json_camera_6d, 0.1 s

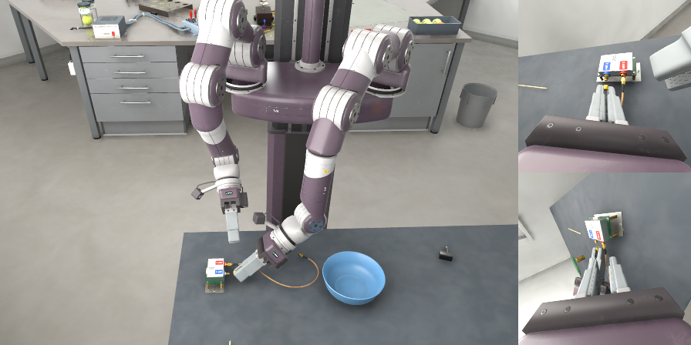R -65 169 1119, 12 95 -28, -3 28 96, 20. L -45 252 1079, -76 64 12, -5 -23 97, 7. Base. Camera 873, 1 -81 -59
{"right": {"position": [-0.065, 0.169, 1.119], "rotation": [-0.992, 0.109, -0.061, -0.028, 0.283, 0.959], "gripper": 0.020}, "left": {"position": [-0.045, 0.252, 1.079], "rotation": [-0.648, -0.734, -0.203, -0.045, -0.229, 0.972], "gripper": 0.007}, "base": [0.000, 0.000, 0.000]}

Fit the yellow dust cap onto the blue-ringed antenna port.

{"right": {"position": [-0.065, 0.169, 1.119], "rotation": [-0.992, 0.109, -0.061, -0.028, 0.283, 0.959], "gripper": 0.020}, "left": {"position": [-0.045, 0.252, 1.079], "rotation": [-0.648, -0.734, -0.203, -0.045, -0.229, 0.972], "gripper": 0.006}, "base": [0.000, 0.000, 0.000]}
